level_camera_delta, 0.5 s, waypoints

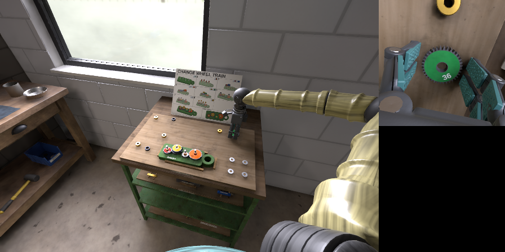R 256 645 719, 0 100 0, 37 0 93, 73. Base. Head -29 40. Camera 675, 0 64 77, 100 0 0

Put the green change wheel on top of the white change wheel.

R502501501500499500460 B500500500 E504500
